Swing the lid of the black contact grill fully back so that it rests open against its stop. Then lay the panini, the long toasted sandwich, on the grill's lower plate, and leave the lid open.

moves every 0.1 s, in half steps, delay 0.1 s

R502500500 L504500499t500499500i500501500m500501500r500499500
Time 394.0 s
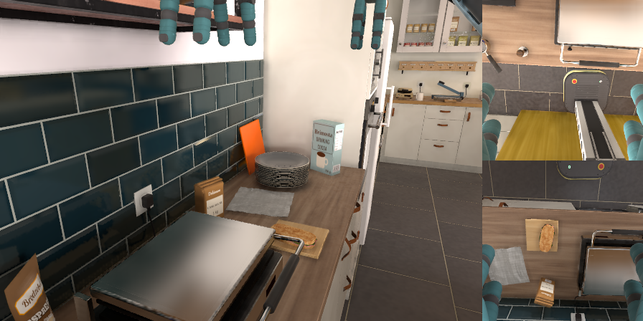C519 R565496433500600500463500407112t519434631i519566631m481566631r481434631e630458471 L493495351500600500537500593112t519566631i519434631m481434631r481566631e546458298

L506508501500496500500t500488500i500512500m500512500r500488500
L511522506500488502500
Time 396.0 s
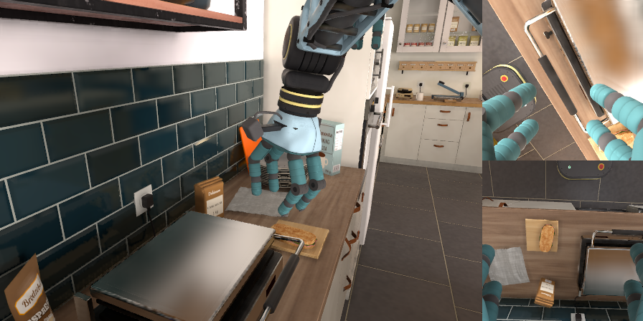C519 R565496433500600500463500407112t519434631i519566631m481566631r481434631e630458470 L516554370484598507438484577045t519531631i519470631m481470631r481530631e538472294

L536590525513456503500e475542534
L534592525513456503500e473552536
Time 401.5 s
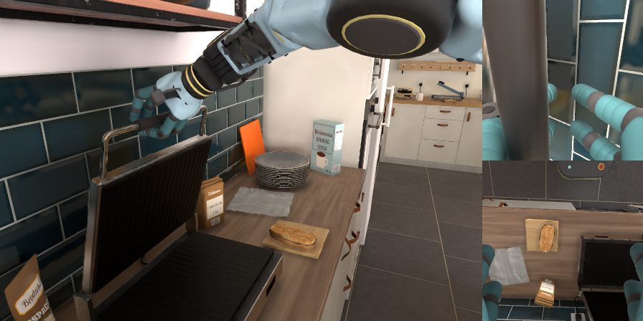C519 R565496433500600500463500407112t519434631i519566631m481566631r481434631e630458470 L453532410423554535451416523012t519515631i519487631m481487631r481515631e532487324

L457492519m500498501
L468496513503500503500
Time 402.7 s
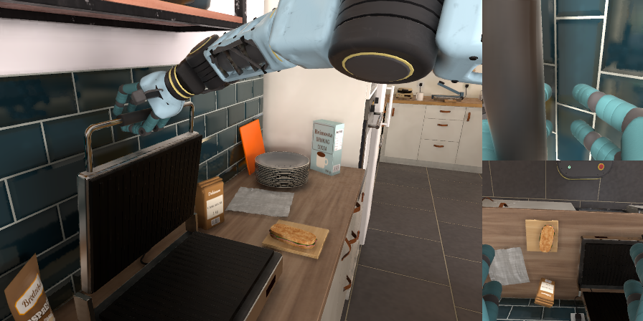C519 R566495433500600500463500407112t519434631i519566631m481566631r481434631e630458470 L445530415420547538457412520017t519516631i519483631m481484631r481515631e534494334

Li500504499
hold
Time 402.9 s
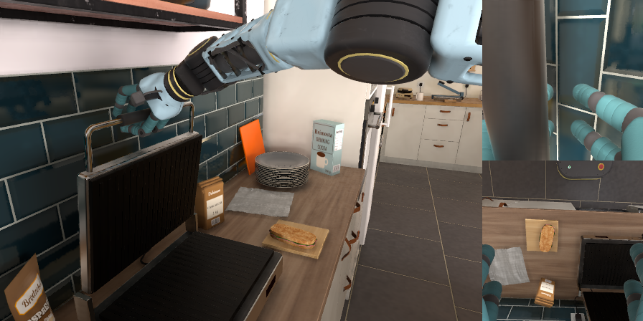C519 R566495433500600500463500407112t519434631i519566631m481566631r481434631e630458470 L445531415421548538457412520015t519516631i519485631m481485631r481516631e533494333

L500500498
L501500496i500502500
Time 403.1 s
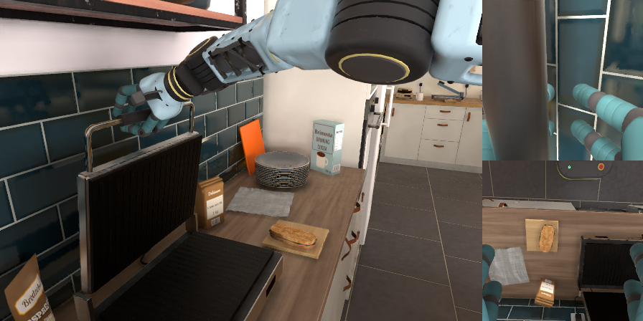C519 R566495433500600500463500407112t519434631i519566631m481566631r481434631e630458470 L445531415421548538457412520015t519516631i519485631m481485631r481516631e533494334

Lm500501500
L503500495i500501500
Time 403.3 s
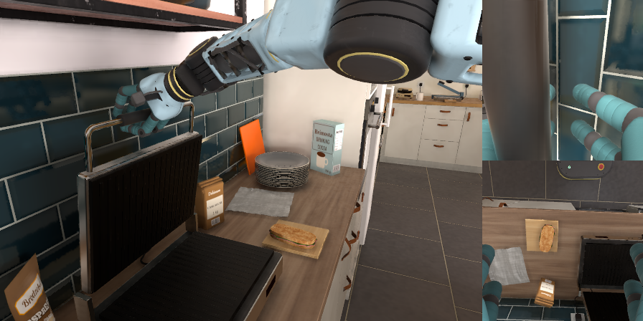C519 R566496433500600500463500407112t519434631i519566631m481566631r481434631e630458470 L445531415421548538457412520014t519516631i519486631m481486631r481516631e533494333

L505500495i500500501
L507500494i500499500m500499500
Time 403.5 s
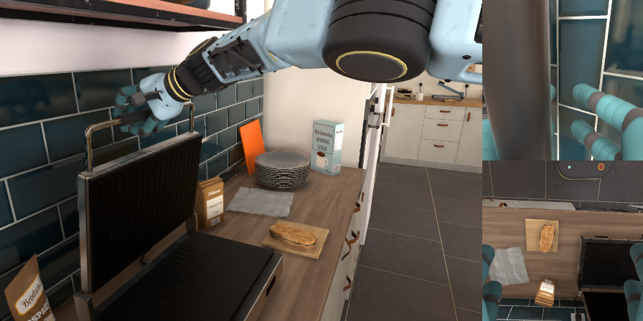C519 R566496433500600500463500407112t519434631i519566631m481566631r481434631e630458470 L445531415421548537457412520014t519516631i519486631m481486631r481516631e533493333

L511500494t500508500i500490500m500490500r500509500
L524496487500500498500t500515500i500481500m500480500r500515500
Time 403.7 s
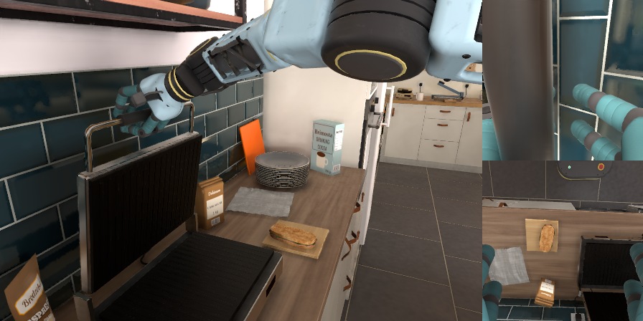C519 R565496433500600500463500407112t519434631i519566631m481566631r481434631e630458470 L445531415421548537456412520015t519516631i519485631m481485631r481516631e533493332

L539492480m500483500r500514500
L553482472i500490500m500491500
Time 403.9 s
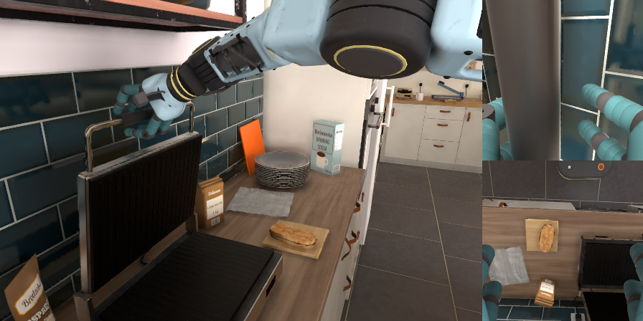C519 R565496433500600500463500407112t519434631i519566631m481566631r481434631e630458470 L447531414421548537456413520036t519526631i519474631m481474631r481525631e533492331

L566472465i500497500
L581460458
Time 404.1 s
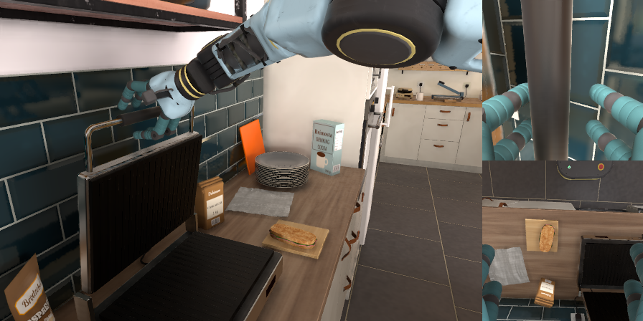C519 R565496433500600500463500407112t519434631i519566631m481566631r481434631e630458470 L451530412421548537456413520046t519531631i519469631m481469631r481530631e532489326

L590454452t500508500i500492500m500492500r500508500e504448423
L593460439r500508500e509450418
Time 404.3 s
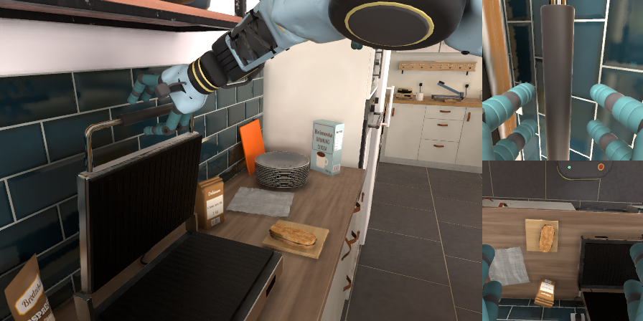C519 R566496433500600500463500407112t519434631i519566631m481566631r481434631e630458470 L458526408421548537456412520047t519531631i519468631m481469631r481531631e532485320

L588470432
L572484436
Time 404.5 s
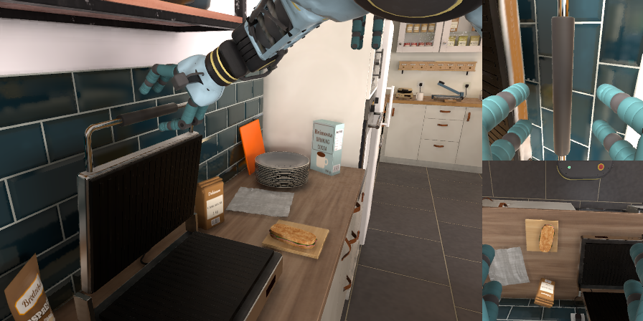C519 R565496433500600500463500407112t519434631i519566631m481566631r481434631e630458470 L466523403421548537456412520059t519538631i519463631m481463631r481537631e532481313

L551492450
L528498469
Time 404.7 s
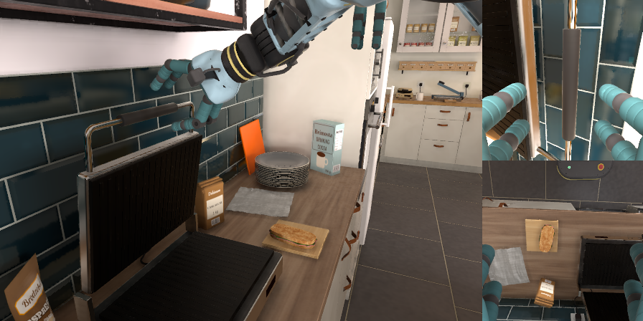C519 R566495433500600500463500407112t519434631i519566631m481566631r481434631e630459470 L472521398421548538456412520061t519539631i519461631m481461631r481538631e533478306

hold
hold
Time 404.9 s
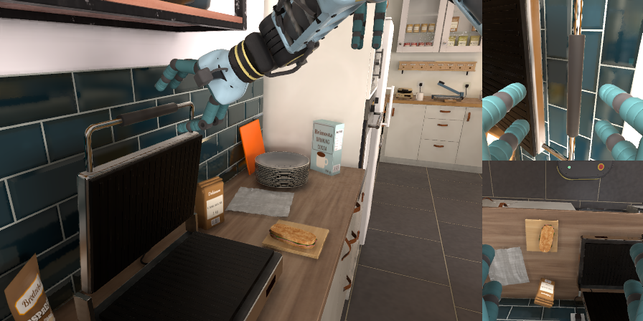C519 R565495433500600500463500407112t519434631i519566631m481566631r481434631e630459470 L474521395421548537456413520062t519539631i519461631m481461631r481538631e534478302

hold
hold
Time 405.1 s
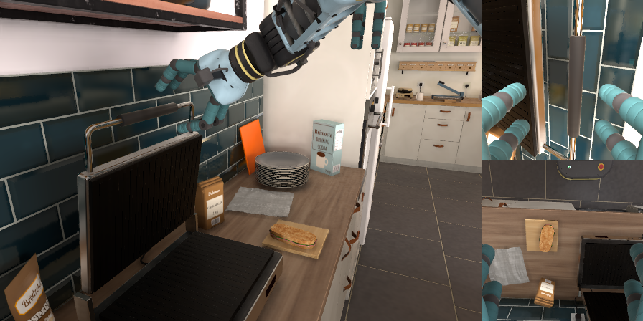C519 R565496433500600500463500407112t519434631i519566631m481566631r481434631e630458470 L474521395421549537456413520062t519539631i519461631m481461631r481538631e534478301

hold
hold
R502500500
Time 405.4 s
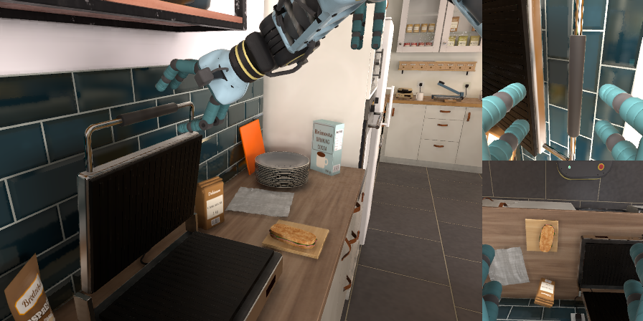C519 R565496433500600500463500407112t519434631i519566631m481566631r481434631e630458470 L474521395421549537456413520062t519539631i519461631m481461631r481538631e534478301

R501504506
R500510518502502502500
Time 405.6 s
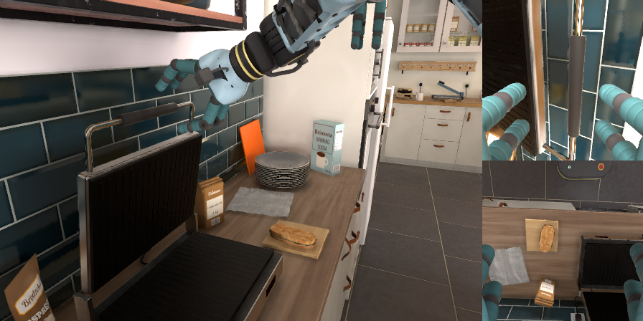C519 R565496433500600500463500407112t519434631i519566631m481566631r481434631e630458470 L474521395421549537456413520062t519539631i519461631m481461631r481538631e534478301

R500520537507504503500e513502505
R498532558511504502500e522502506
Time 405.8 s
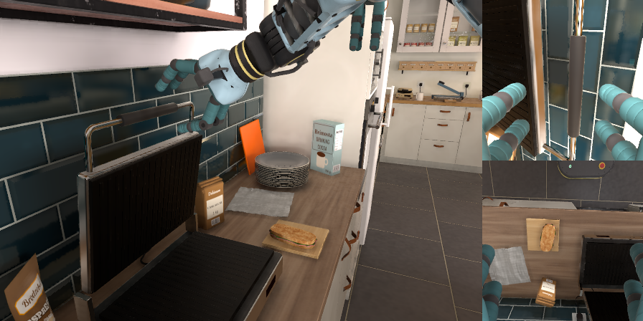C519 R565497435500600501462500407112t519434631i519566631m481566631r481434631e630459471 L474521395421549537456413520062t519539631i519461631m481461631r481538631e534478301

R501544580513506503500e531506510
R502550604509512506500e545516517
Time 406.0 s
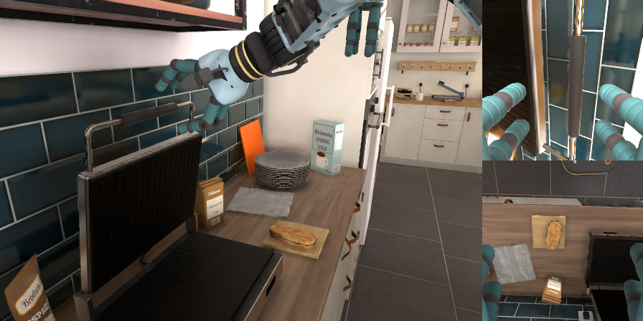C519 R565500440499600504461503408112t519434631i519566631m481566631r481434631e632459471 L474521395421549537456413520062t519539631i519461631m481461631r481538631e534478301

R503550632505522515500e563530528
R506554654499530523500e579548534
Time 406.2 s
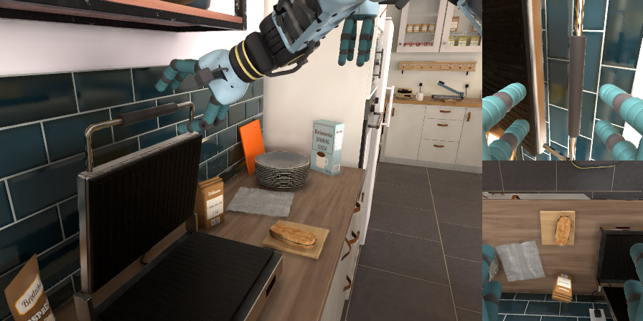C519 R565504450497600506458504410112t519434631i519566631m481566631r481434631e636460473 L474521395421549537456413520062t519539631i519461631m481461631r481538631e534478301

R513568667494534528500e586568539
R520590663490534531500e586586539
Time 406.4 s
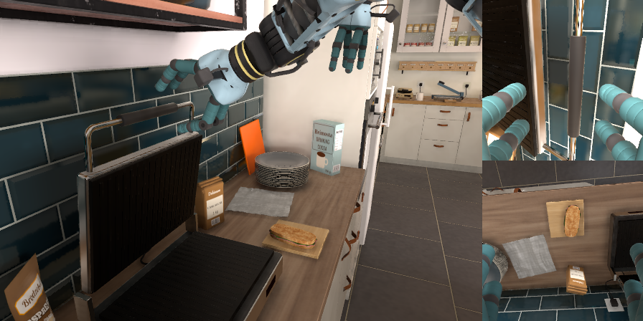C519 R565509463491599505449500414112t519434631i519566631m481566631r481434631e642464476 L474521395421549537456413520062t519539631i519461631m481461631r481538631e534478301

R523618648488530531500e581604536
R517646619486522530500e568620533
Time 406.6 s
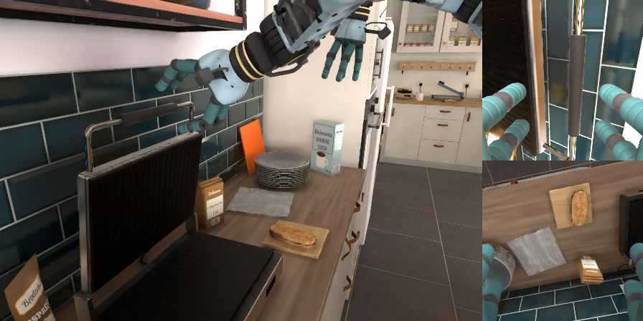C519 R566517478482598503441492420112t519434631i519566631m481566631r481434631e650471479 L474521395421549537456413520062t519539631i519461631m481461631r481538631e534478301

R505670581485512526500e549632527
R489686535485504524500e525642521
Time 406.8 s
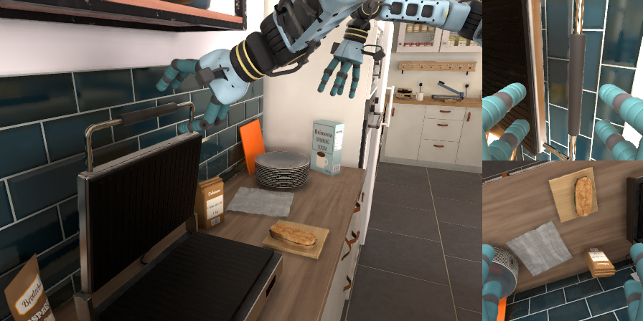C519 R567530488474596499437482424112t519434631i519566631m481566631r481434631e657481482 L474521395421549537456413520062t519539631i519461631m481461631r481538631e534478301

R480692502484504514500e503648516
R477690480486510501500e475644507
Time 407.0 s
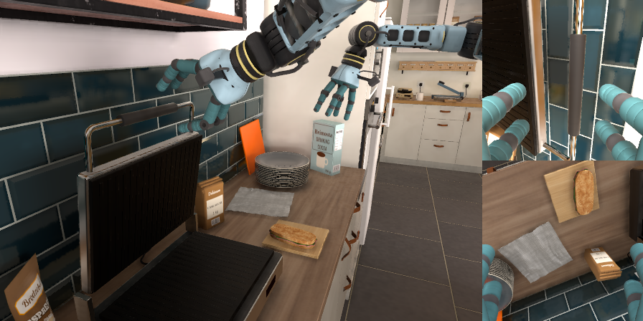C519 R566546492467594495438474426112t519434631i519566631m481566631r481434631e660493484 L474521395421549537456413520062t519539631i519461631m481461631r481538631e534478301

R476684462489512488500e455632501
R467672442494510481500e432618496
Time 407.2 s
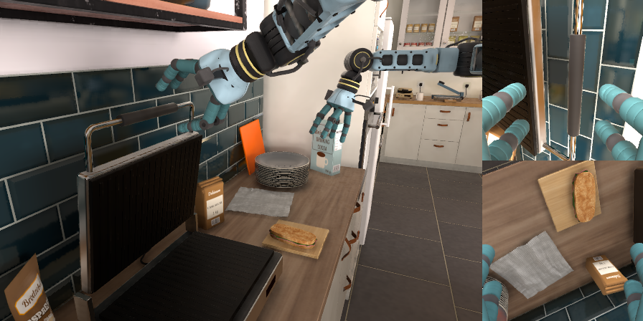C519 R564562490468594491436471429112t519434631i519566631m481566631r481434631e659506485 L474521395421549537456413520062t519539631i519461631m481461631r481538631e534478301

R457654421501502477500e414602492
R446630409508494478500e403586486
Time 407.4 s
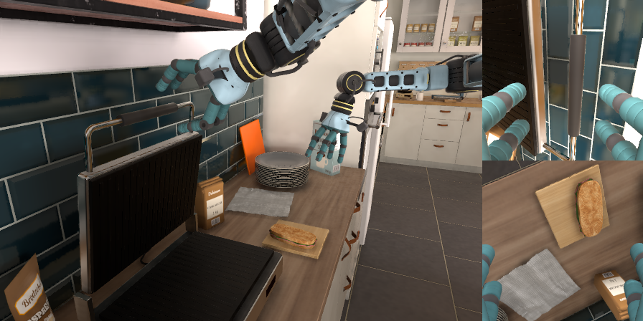C519 R562577486473596489432473432112t519434631i519566631m481566631r481434631e654516485 L474521395421549537456413520062t519539631i519461631m481461631r481538631e534478301

R443604406515488483500e398568483
R442580410521484485500e400548480
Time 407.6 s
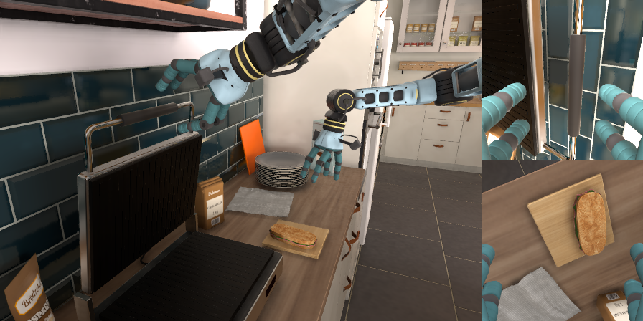C519 R557589478480598491432480430112t519434631i519566631m481566631r481434631e646524484 L474521395421549537456413520062t519539631i519461631m481461631r481538631e534477301

R448560421524482489500e408532481
R453542434523482493500e418520481
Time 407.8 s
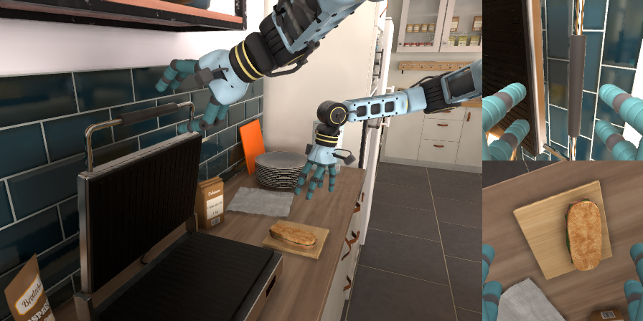C519 R552596471485599496435487425112t519434631i519566631m481566631r481434631e638529483 L474521395421549537456413520062t519539631i519461631m481461631r481538631e534478301

R463528449522484497500e433512482
R471518461518488498500e448506485
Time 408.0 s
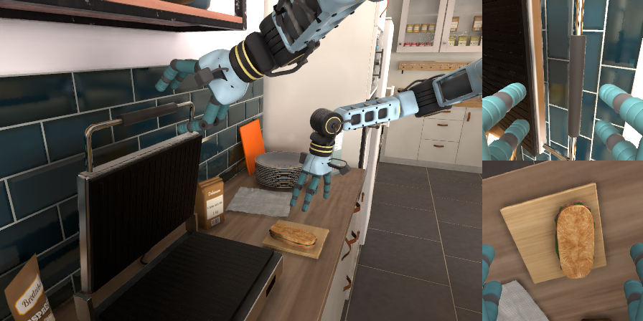C519 R548599465487599502439494421112t519434631i519566631m481566631r481434631e630531481 L474521395421549537456413520062t519539631i519461631m481461631r481538631e534478302

R480510476514492499500e463502489
hold
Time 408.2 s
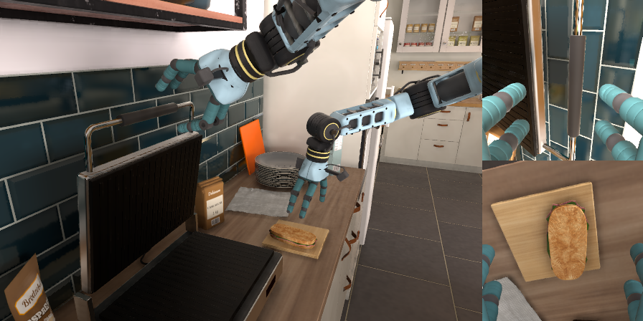C519 R545601463487599507442498419112t519434631i519566631m481566631r481434631e626531480 L474521395421549537456413520062t519539631i519461631m481461631r481538631e534477301

hold
hold
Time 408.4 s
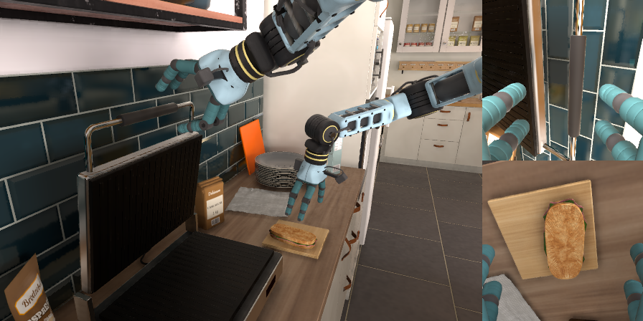C519 R544601462488599509443500418112t519434631i519566631m481566631r481434631e623531479 L474521395421549537456413520062t519539631i519461631m481461631r481538631e534477301

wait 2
R502498498
R503498497
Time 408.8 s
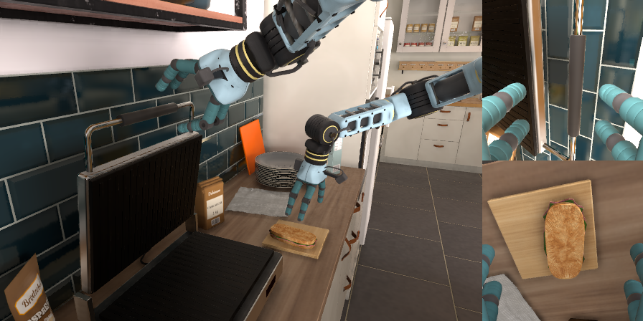C519 R544601462487599509443500418112t519434631i519566631m481566631r481434631e623531479 L474521395421549537456413520062t519539631i519461631m481461631r481538631e534477301

hold
R503498497
hold
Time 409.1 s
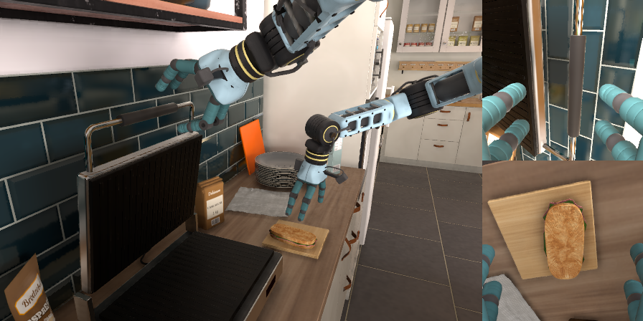C519 R545601462487599509443500418112t519434631i519566631m481566631r481434631e623531479 L474521395421549537456413520062t519539631i519461631m481461631r481538631e534477301

hold
R495512503500498500500t500507500i500493500m500493500r500507500
R485528507t500512500i500488500m500488500r500512500
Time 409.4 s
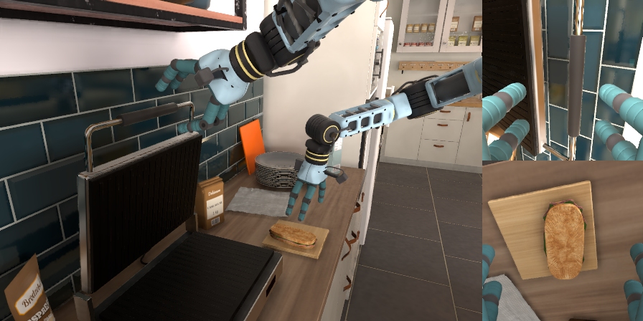C519 R545601462487599509443500418112t519434631i519566631m481566631r481434631e623531479 L474521395421549537456413520062t519539631i519461631m481461631r481538631e534477301

R474548514500496500500t500511500i500489500m500489500r500511500
R467564519t500511500i500489500m500489500r500511500
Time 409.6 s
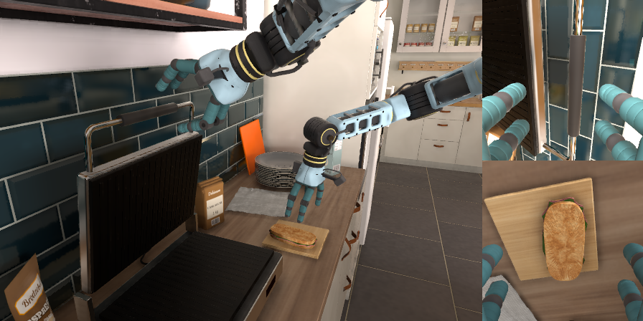C519 R543604462488599509443500418098t519443631i519558632m481558632r481442632e622532478 L474521395421549537456413520062t519539631i519461631m481461631r481538631e534477301

R469574519500498502500t500502500i500497500m500497500r500503500
R476580513500498502500t500505501i500491501m500491501r500509501
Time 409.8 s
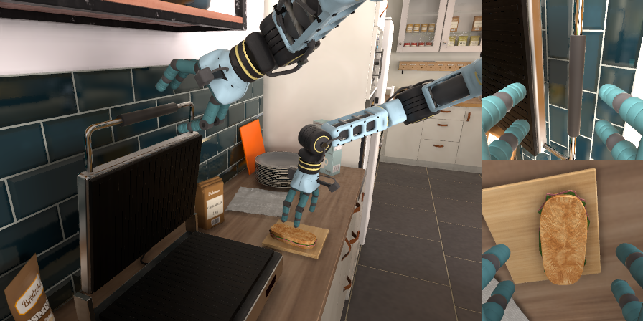C519 R540610464488599508444500417087t519449631i519552632m481552632r481448632e620534476 L474521395421549537456413520062t519539631i519461631m481461631r481538631e534477301

R487574507t500500499i500499500m500499500r500501500
R497564503t500504500i500495500m500495500r500505500
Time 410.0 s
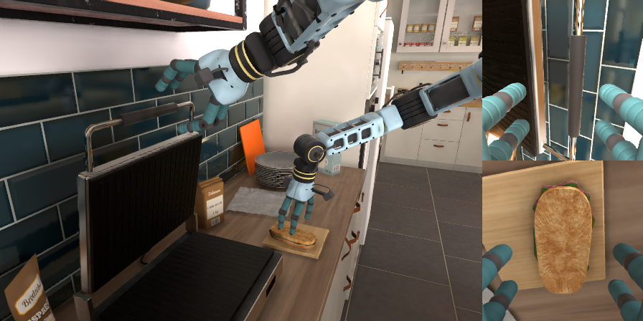C519 R538617466487599508445500417083t519450632i519549632m481549632r481451632e617537474 L474521395421549537456413520062t519539631i519461631m481461631r481538631e534477301

R500550500t500501499i500500499m500500499r500500499
R502536500t500503500i500496500m500496500r500504500
